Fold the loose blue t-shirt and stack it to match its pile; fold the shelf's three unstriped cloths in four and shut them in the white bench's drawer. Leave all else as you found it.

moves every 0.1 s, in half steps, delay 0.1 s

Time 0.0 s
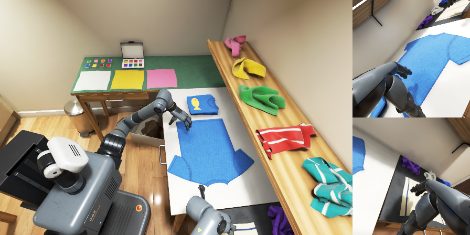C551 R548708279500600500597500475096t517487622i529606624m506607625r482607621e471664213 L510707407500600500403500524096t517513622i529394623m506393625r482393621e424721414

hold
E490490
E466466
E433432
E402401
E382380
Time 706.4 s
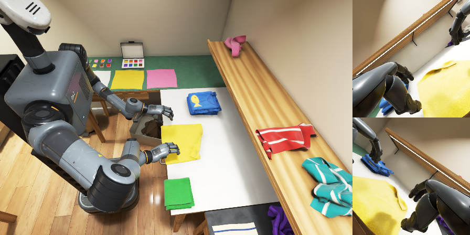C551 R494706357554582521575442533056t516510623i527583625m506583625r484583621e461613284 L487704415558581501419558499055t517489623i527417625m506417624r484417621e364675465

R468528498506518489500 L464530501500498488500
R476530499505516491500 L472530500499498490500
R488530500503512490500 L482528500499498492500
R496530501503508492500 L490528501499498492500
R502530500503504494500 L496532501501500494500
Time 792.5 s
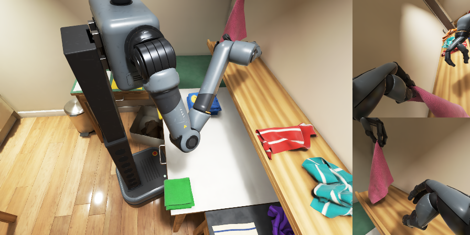C551 R575599425499579562585468543040t517519624i526575625m506575625r485575621e508629335 L576552486536593489431535564000t515461624i524450625m506450625r487452621e458537524

R506502492 L493496490501504498500
hold
hold
hold
hold
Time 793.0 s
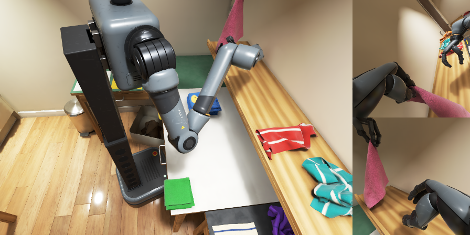C551 R576599424497577564586469541040t517519624i526575625m506575625r485575621e507629334 L575552485536592489433535565000t515461624i524450625m506450625r487452621e458537524

hold
B497500498
B489500493
B478500486
R492496494 B466501479
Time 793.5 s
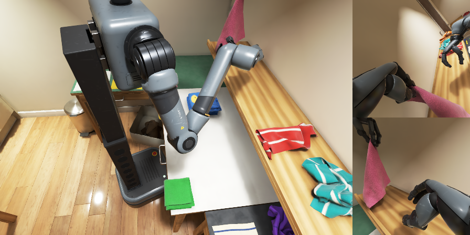C551 R574600422497577564586470541040t517519624i526575625m506575625r485575621e502629331 L574553483536593488433535566000t515461624i524450625m506449625r487452621e455537521

R487494490 L485492489 B456501473
B448502469
B442502466
B437502464
R499500502 B436502465
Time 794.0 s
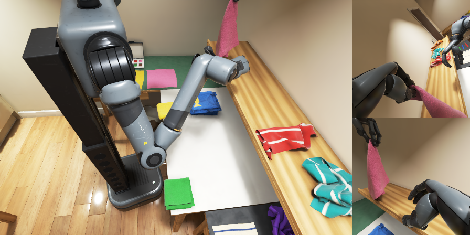C551 R550599395505577564590469530040t517519624i526575625m506575625r485575621e466629313 L556552455535592484441534573000t515461624i524450625m506449625r487452621e443537508

B437502464
B440502466
B446502470
B453501474
B462501480
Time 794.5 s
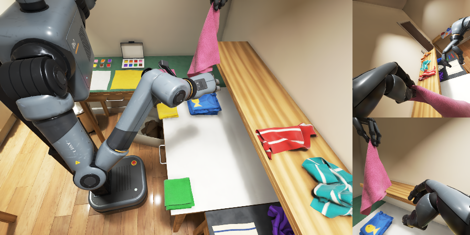C551 R517599368513577563593469518040t517519624i526575625m506575625r485575621e426629299 L531551428533592480452535580000t515461624i524450625m506449625r487452621e428537495

B472501485
R509502507 B484500491
L509504505
R510504503
hold
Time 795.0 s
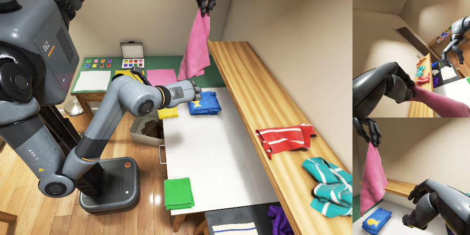C551 R506599362516577562594469515040t517519624i526575625m506575625r485575621e416629297 L523551421532592479455535582000t515461624i524450625m506449625r487452621e423537492

hold
hold
L492496497
hold
hold
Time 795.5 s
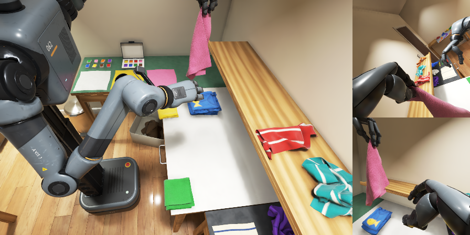C551 R507599362515577562594469515040t517519624i526575625m506575625r485575621e416629297 L524552421532592479455535582000t515461624i524450625m506449625r487452621e423537492

hold
hold
hold
R496506499e500506500 L496504499e500506500
R496516499e500518500 L496516499e500518500
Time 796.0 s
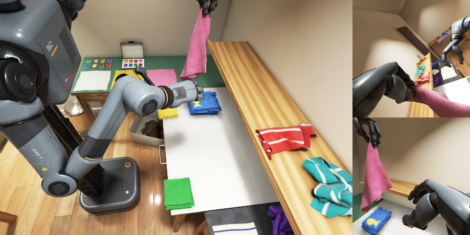C551 R508600362515577562594469515040t517519624i526575625m506575625r485575621e416630297 L524552421532592478455535582000t515461624i524450625m506449625r487452621e423538492

R500528500e502530500 L500528500e500530500
R502538500e500538500 L502538500e500538500
R502548500e496542499 L502548500e500544502
R500552500e492544501 L500552500e500544502
R500548500e494544501 L498548500e500544502
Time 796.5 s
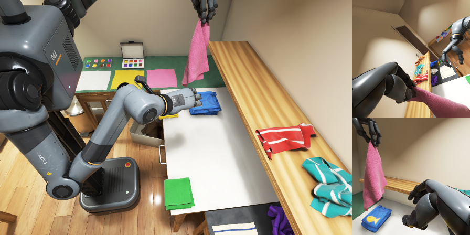C551 R508610362515577562594469515040t517519624i526575625m506575625r485575621e415640297 L524562421532592478455535582000t515461624i524450625m506449625r487452621e423548493

R498538500e502540500 L498538500e500540500
R498540500e500540500 L498540500e500540500
R500540500e500540500 L500540500e500540500
R500540500e500540500 L502538500e500540500
R500540500e500540500 L500540500e500540500
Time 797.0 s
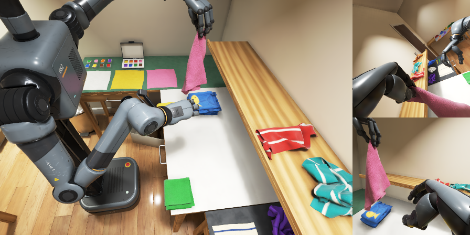C551 R507622362515577562594469515040t517519624i526575625m506575625r485575621e415651297 L524574421532592479455535582000t515461624i524450625m506449625r487452621e423559493

R500538500e502540500 L498538500e500540500
R500538500e502540500 L500538500e500540500
R498540500e500540500 L500538500e500540500
R500538500e500540498 L500538500e500540500
R500540500e500540500 L500540500e500540500
